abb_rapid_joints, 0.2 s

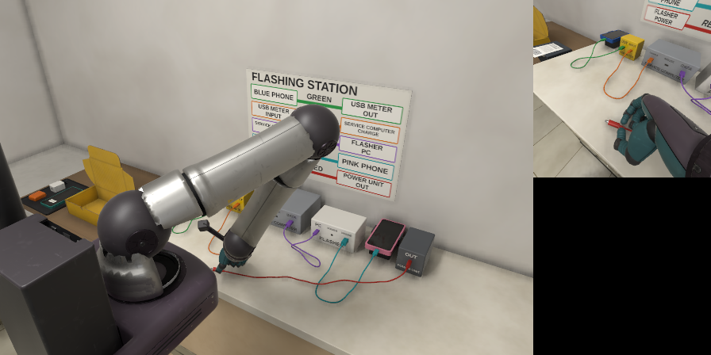R joints 30 73 27 122 -28 -29 -6, 394 132 957, -20 40 -90, 95 30 -8, 0, tips 17 36 107, 18 58 108, 6 43 74, -10 40 66, -21 40 59. Torso joints 937. Base. Camera -258 -480 1723, 73 50 -47, 56 -83 -2
MoveAbsJ [29.5,73.5,27.0,122.1,-27.7,-28.9,-5.6], vmax, fine, tool0;
g_MoveTo 0.2;
Set_thumb [17.4,35.7,106.5];
Set_index [18.5,58.4,108.1];
Set_middle [6.4,43.4,74.4];
Set_ring [-9.6,40.3,65.7];
Set_little [-21.4,39.6,59.0];
Set_torso [936.6];
Set_base [0.0,0.0,0.0];

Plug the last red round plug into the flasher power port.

MoveAbsJ [29.5,74.0,26.9,121.4,-27.9,-28.6,-5.6], vmax, fine, tool0;
Set_thumb [17.4,35.5,106.7];
Set_index [18.4,57.6,108.4];
Set_middle [5.7,43.3,74.3];
Set_little [-21.2,39.5,58.3];
Set_base [0.1,0.0,0.0];
